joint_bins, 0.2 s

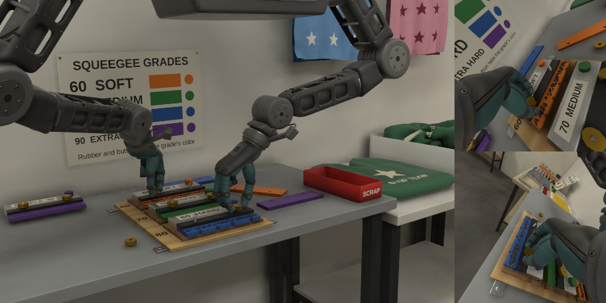R joints -9 45 -79 124 -3 -41 3, 51 -18 901, 1 -1 -100, 15 99 0, 17, tips 16 30 124, 23 63 126, 6 62 125, -10 42 56. L joints 1 42 -62 117 0 -46 33, 287 66 901, 1 0 -100, -76 65 0, 31, tips 15 -24 125, 24 -70 125, 6 -70 125, -10 -40 64. Torso joints 576. Base. Camera -773 578 1236, 80 -56 -21, -58 -82 -3

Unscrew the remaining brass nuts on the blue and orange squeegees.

179 123 94 124 196 122 60 5 128 128 128 128 128 128 128 128 128 128 128 128 174 141 91 120 198 153 54 83 128 128 128 128 128 128 128 128 128 128 128 128 128 128 128 128
